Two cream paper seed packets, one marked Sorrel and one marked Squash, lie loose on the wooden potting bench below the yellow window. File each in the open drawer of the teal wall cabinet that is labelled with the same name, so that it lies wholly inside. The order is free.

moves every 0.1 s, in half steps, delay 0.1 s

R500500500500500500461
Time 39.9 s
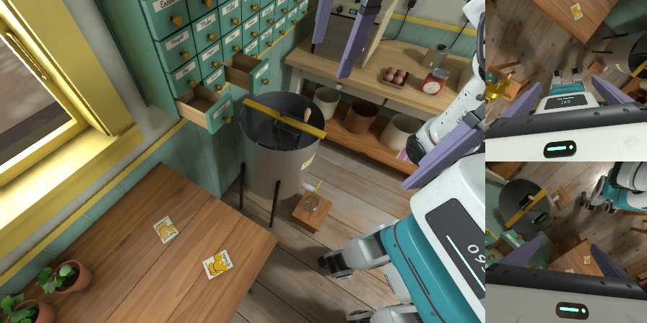C555 R544571367500600500518500402128e586539316 L558571270500600501482499598128e601539220

R504500512506504495500
R511502530515510486460
R518504551526516476500
R525502568534522465500
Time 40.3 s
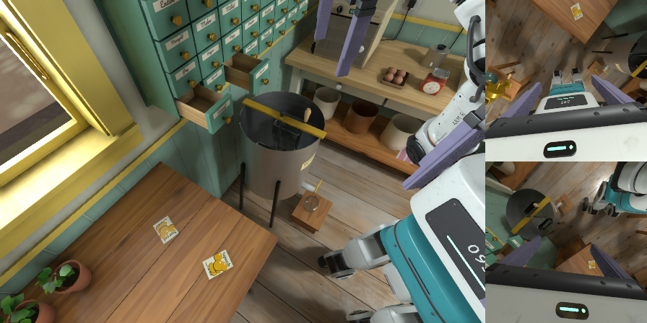C555 R546571373511599511512510401109e581541315 L558571270500600500482499598128e601539220

R529500573538528459471e440528509
R533496571538530455500e435534512
R534492559538530450500e429542510
R533490544535530449500e430550508
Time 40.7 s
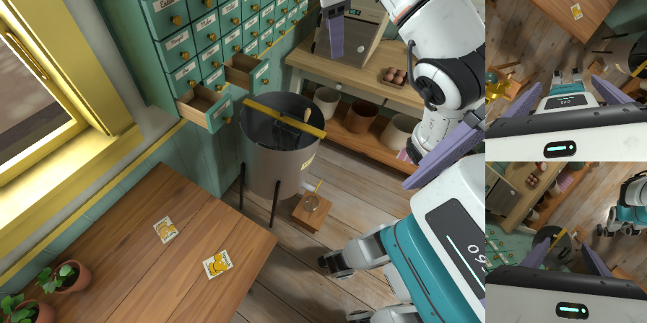C555 R553570388547583531498536407080e567549318 L558570270499600500482499598128e601539220

R532490524533532450500e433554504
R530486507533532448500e438560497
R529484490533534448500e443564493
R528484475533534450500e442576486
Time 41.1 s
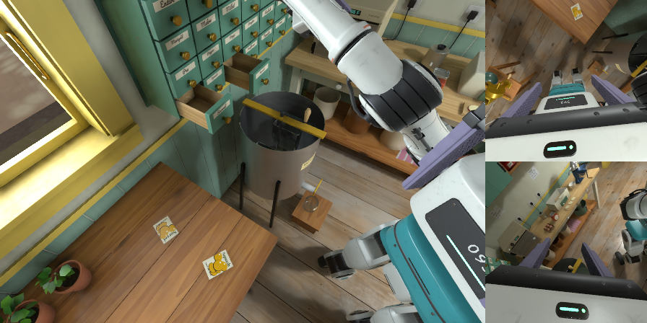C555 R560567390581549532495560420080e553561318 L558571270500600500482499598128e601539220

R525484461532536451500e433608486
R521484447532538451500e431630492
R516488437530540452500e439644503
R511490428529542455500e452648517
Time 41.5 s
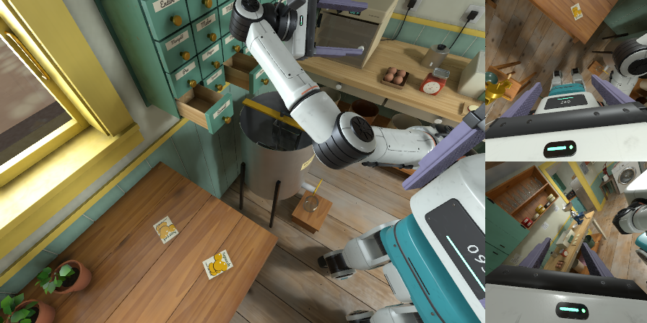C555 R565564379599510513500579438080e539588316 L558571270500600500482499598128e601539220

R507492419528546457500e468652534
R501498411530550461500e483648551
R493506403530552465500e497642566
R485514398532554471500e510626575
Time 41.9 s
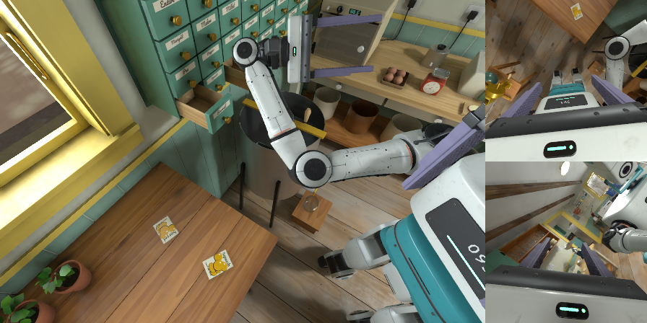C555 R565563360595481476507590457080e535620326 L558571270500600500482499598128e601539219

R477522395535554476500e521610588
R470532394536556482500e528590589
R460546397537558489500e536574591
R452556399539556494500e541558596
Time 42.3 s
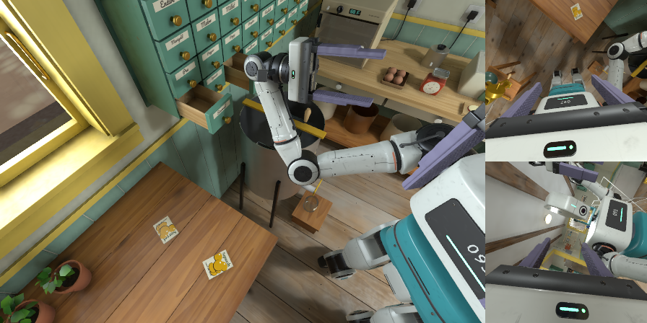C555 R559571336573481435507598480080e541641344 L558571270500600500482499598128e601539220

R444570405543554501500e544540603
R438582410546552508500e549522609
R433590419546546515500e551504609
R432596429546540520500e549486605
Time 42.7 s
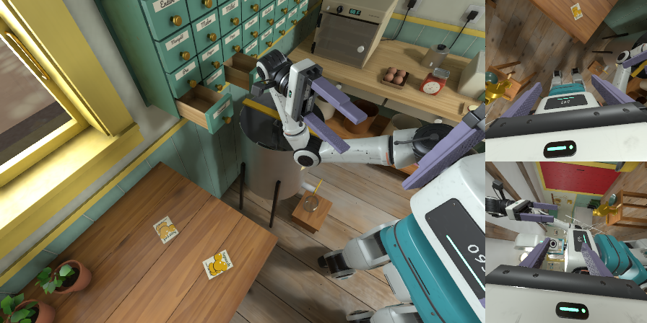C555 R546588316544511411501599513080e551647366 L558571270500600500482499598128e601539220

R430600439545536523500e546470598
R427602447545534527500e541454587
R426604454544530530500e526458558
R425604461542526531500
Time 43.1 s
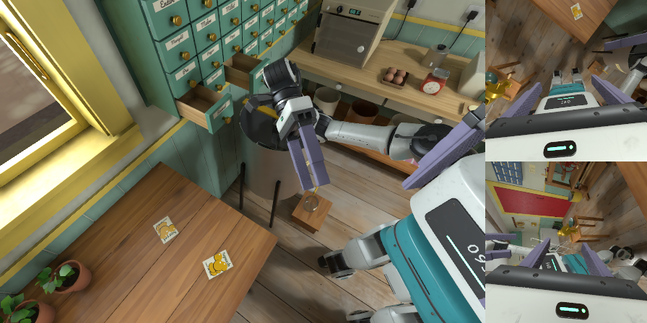C555 R530612303518547414490588546080e558639383 L558570270500600500482500598128e601539220

R424604464541524533500
R424602468537522535500
R427600474535520539500
R426602476533516540500
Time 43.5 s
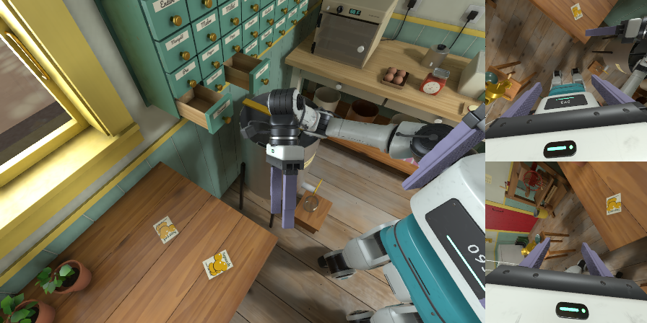C555 R514636296490572431480567572080e558640382 L558571270500600500482500598128e601539220

R427602478529512541500
R426600481526508543500
R428598484522506545500
R431600487520502546500
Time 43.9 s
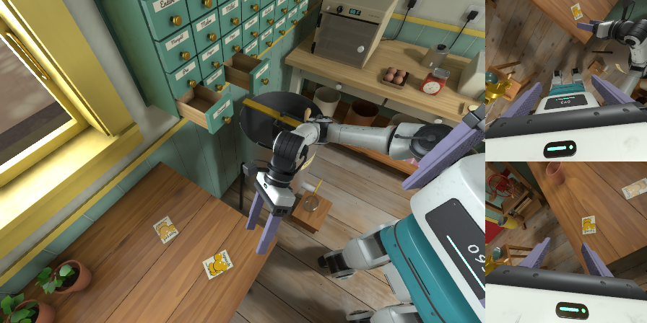C555 R499660292464577448468542585080e560646380 L558571270500600500482500598128e601539220

R431600487520500546500
R430598490519498547500
R435592490516498546500
R440582492517498543500
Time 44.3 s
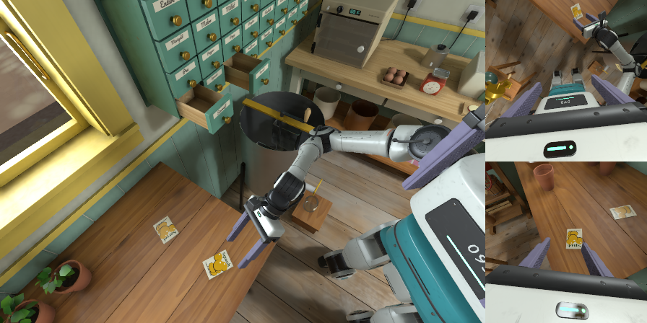C555 R485683289440568458457517589080e566656377 L558571270500600500482499598128e601539220

R450566493513496536500e530548474
R462548496510498529500e526542476
R477526498506500517500e516526483
R488506499502500508500e505510493
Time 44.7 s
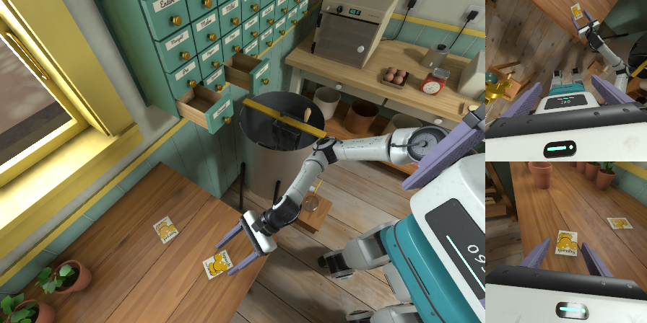C555 R477695288429558462453501588080e571665373 L558571270500600500482499598128e601539220

hold
hold
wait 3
R499498498
hold
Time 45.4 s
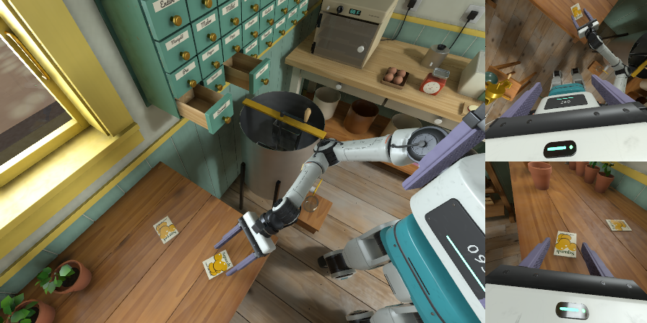C555 R477694288428557462453500588080e571665373 L558571270500600500482499598128e601540220

R500498500
hold
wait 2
R501504502
R504508504
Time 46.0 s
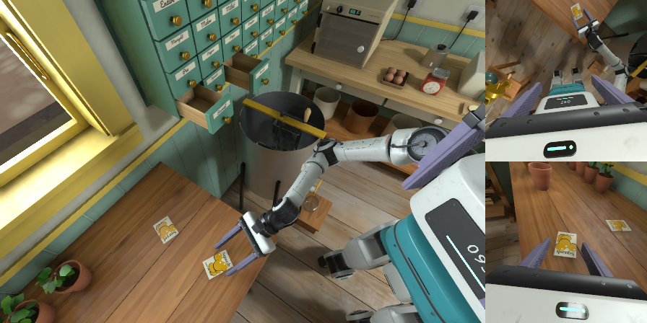C555 R477694288428557462453500588080e571665373 L558571270500600500482499598128e601540220

R507510505
R506508504
R503508501e513514491
R500510500e521526479
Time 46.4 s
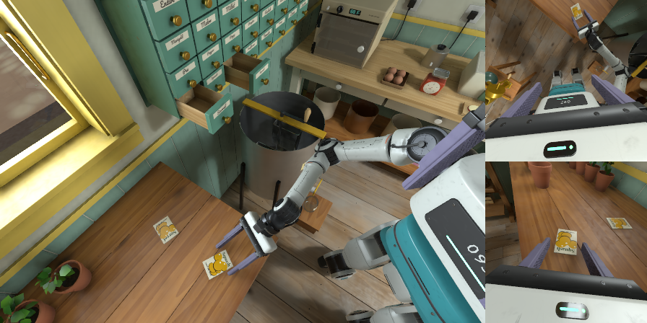C555 R478696289428557462453500588080e573666373 L558571270500600500482499598128e601539220

R500514500e523530475
R499510498e527534469
R498508496e532540460
R500512500e537540453
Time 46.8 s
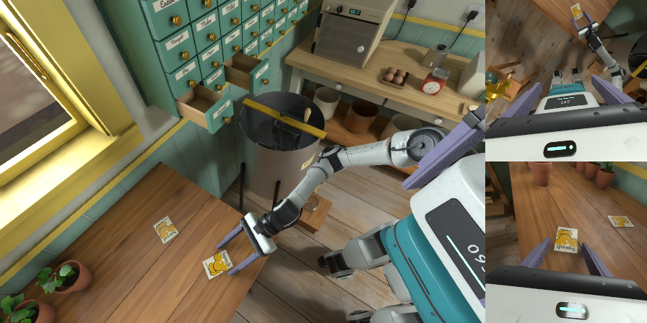C555 R478698288428557462453500588081e579674366 L558570270500600500482499598128e601539220

R501500502e491488513
hold
hold
hold
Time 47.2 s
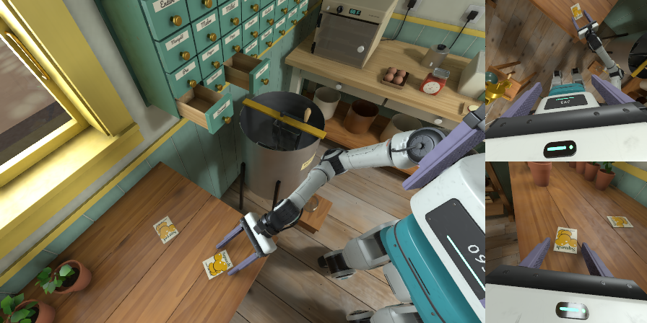C555 R478698289427557462453500588080e578672368 L558571270500600500482500598128e601539220

hold
hold
R498500501500500500475
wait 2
R501502502
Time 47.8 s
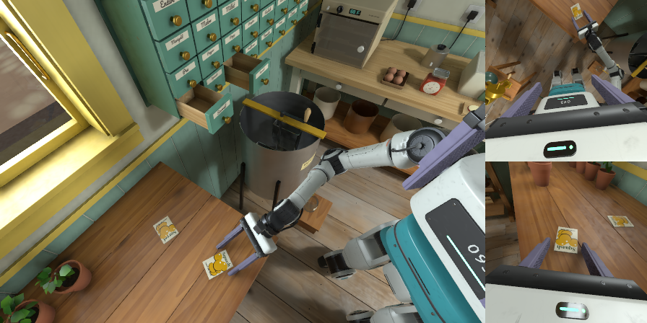C555 R478698289428557462453500588080e578672368 L558571270500600500482499598128e601539220

hold
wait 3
R500502500500500500494
hold
hold
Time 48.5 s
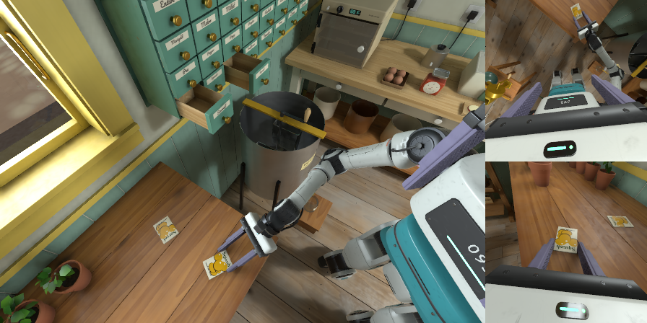C555 R478698289427557462453500588059e579672368 L558571270500600500482499598128e601539220

R501478502
R501452506501502497500
R505426520500504496500
R514412538499504494500
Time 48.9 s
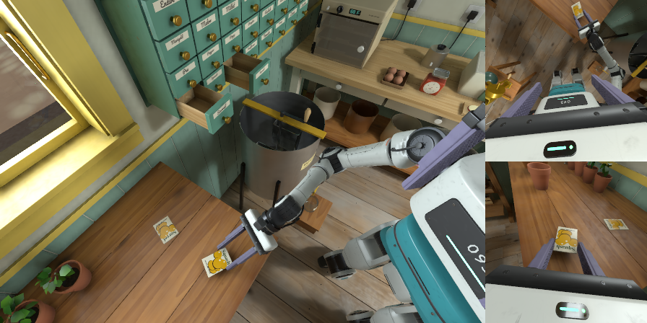C555 R479689291428558463455501589059e576670369 L558571270500600500482499598128e601539220

R520406559497508490500
R525406573496510488500
R527406578498510487500
R528406580498510487500
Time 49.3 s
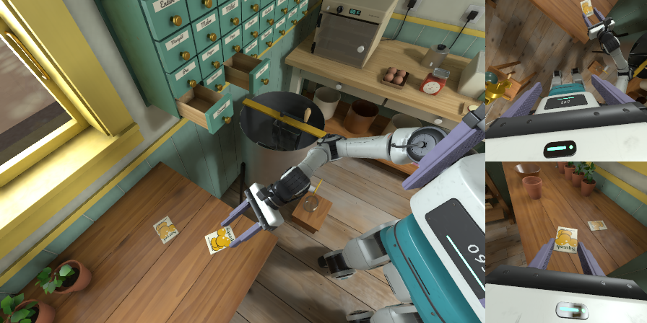C555 R484668306430563466461506592059e573661379 L558571270500600501482499598128e601539220

R528406580498512487500
R528406580498512487500
R528406580500512487500
R528404580500512487500
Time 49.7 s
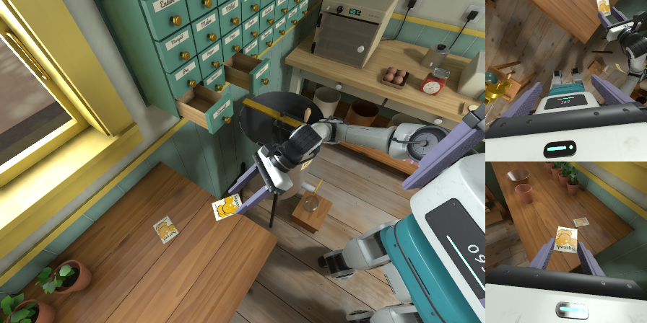C555 R490647323434569472470510595059e570648388 L558571270500600501482499598128e601539220

R526404581498512487500
R526406581498512487500e502414544
R528406580498512487500e523388560
R528404580499514489500e527392549
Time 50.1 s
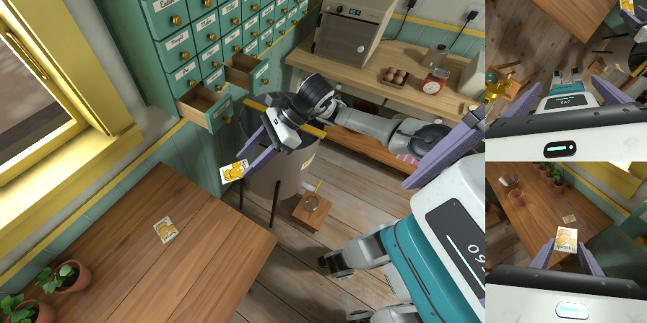C555 R496627341438575477480513597059e571629398 L558571270500600500482499598128e601539220

R528404580499514489500e523410533
R528406580499512489500e517420521
R527408582499514489500e502438508
R527412582500516491500e488448495 Le501496497
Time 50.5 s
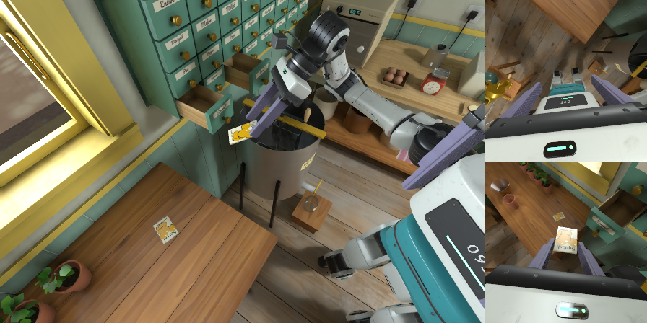C555 R503606359443580483491515598059e574611402 L558570270500600500482500598128e601539219

R519436566500514491500e498454496
R512460552501512493500e513454503
R510470547502512495500e527456509
R509470545502510495500e529456508
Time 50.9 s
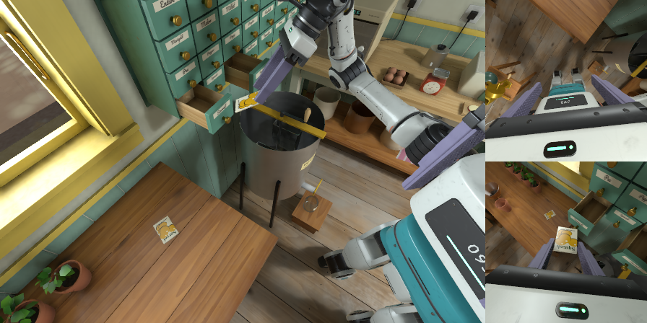C555 R506595372447584488501515599059e576601403 L558571270500600500482499598128e601539220

R510474547501512493500e528458506
R509480554501516493500e527462505
R509484560503518492500e529460504
R509484563502518490500e527458500
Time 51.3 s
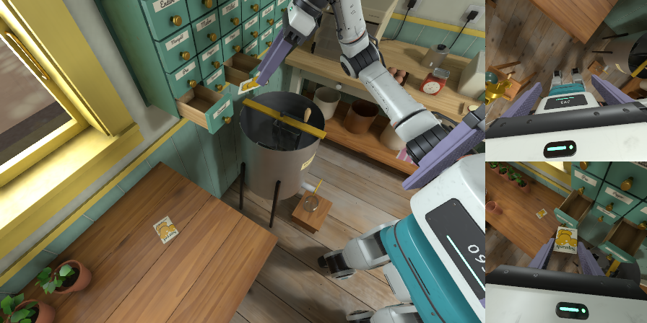C555 R508590384451587494513514598059e582592404 L558571270500600500482499598128e601539220

R509488569504520489500e523460497
R508498594506530486500e524458495
R508508616507540483500e518458491
R509520618507542483500e505472491
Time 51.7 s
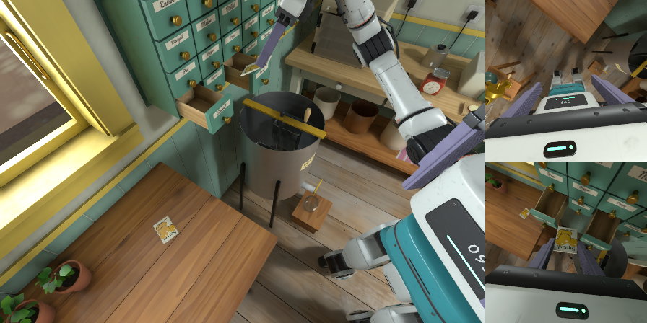C555 R510589404461592506535509593059e587583403 L558571270500600501482499598128e601539220

R505528605509538487500
R501526580510530488500
R500520554507522492500
R500510527505512497500
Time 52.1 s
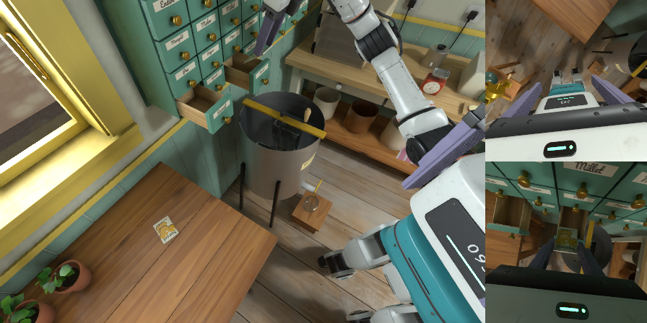C555 R511594422472594518556501583059e585581401 L558571270500600500482499598128e601539220

hold
hold
hold
hold
hold
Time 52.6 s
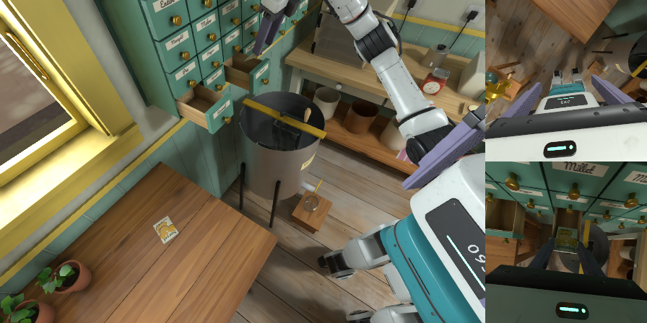C555 R511595423472594520558500582059e585581402 L558571270500600500482499598128e601539220

R499502498
hold
hold
R498504501
R492518506502498504500
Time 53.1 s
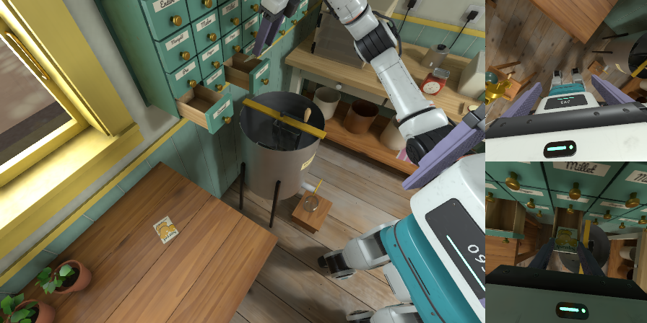C555 R511595423472594520558500582059e585582402 L558571270500600500482499598128e601539220

R484532512504496507500
R479544517504498509500e500548518
R476548519506500508500
R477548516506500508500
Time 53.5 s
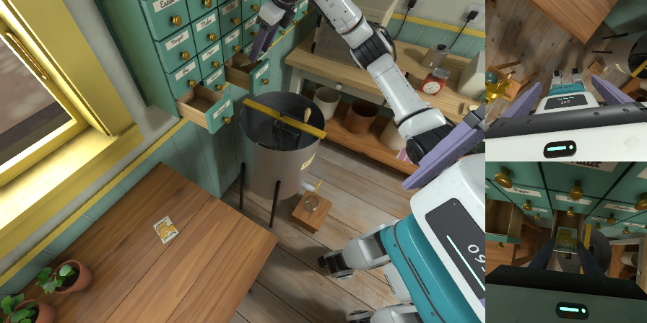C555 R506604426467592523557500582059e586591405 L558571270500600500482499598128e601539220

R478544513504500509500
R482536513504500507500
R486528512504500504500
R488524508504500504500
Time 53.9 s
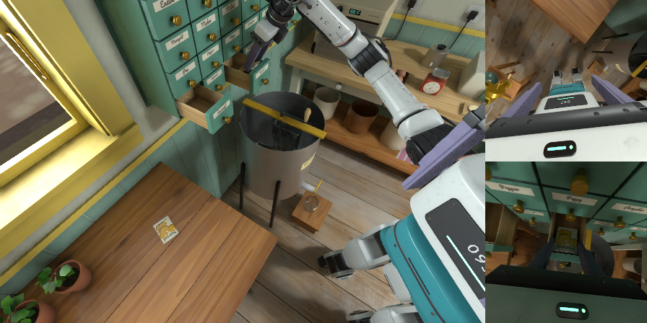C555 R502612429462589526557500582059e588597407 L558571270500600500482499598128e601539220

R489524505503498505500
R490524507503498505500
R490520507502500504500
R495512503
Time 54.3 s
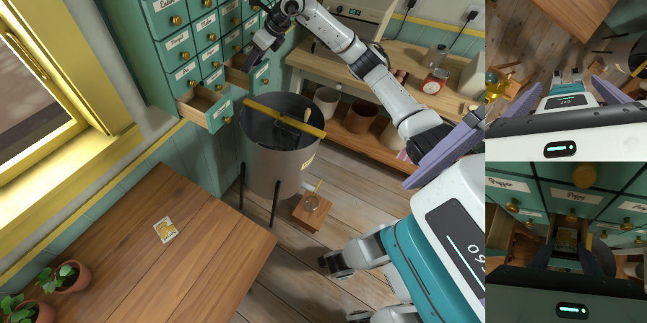C555 R500618430459587528556500583059e590601408 L558571270500600500482499598128e601539220

hold
R500500500
hold
hold
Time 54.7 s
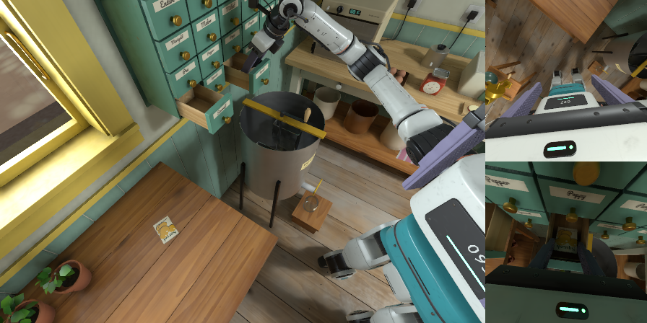C555 R500618431459587528556500583059e590601408 L558571270500600500482499598128e601539220

hold
R500498500500500500510
R500498500500500500506
R500500500
hold
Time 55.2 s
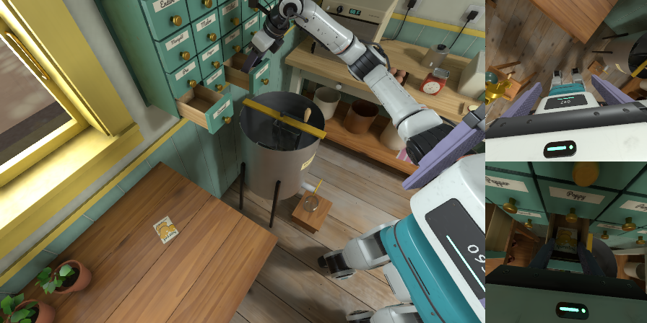C555 R500618431459587528556500583060e589601408 L558571270500600500482499598128e601539220

hold
R500500500500500500497
hold
hold
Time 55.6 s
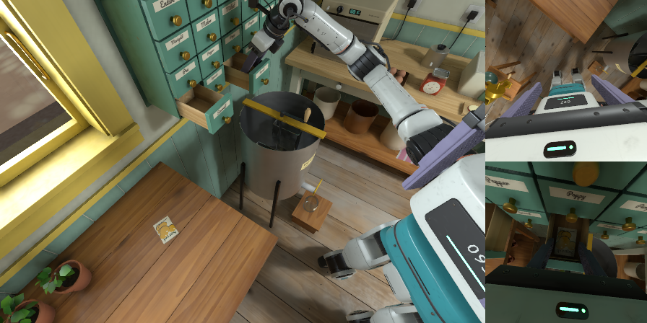C555 R500618431459587528556500583063e590601408 L558571270500600500482499598128e601539220

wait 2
R508482494499500498500
R518464487497500495503
R524450481496500491500
R526444480493500490500
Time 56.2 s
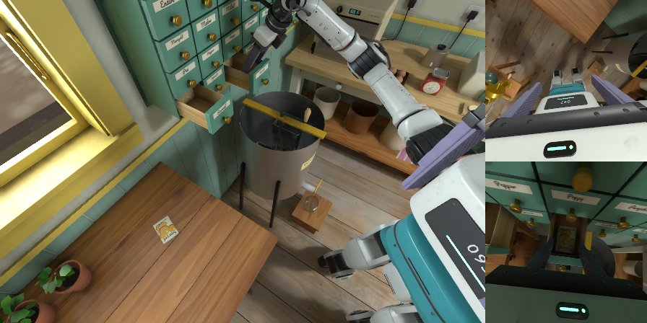C555 R503611428462589526556500583063e588597407 L558571270500600500482499598128e601539220

R531434478492502488500
R534432470492502488515
R534454438493498490500e505456488
R535484409495498494517e527470500
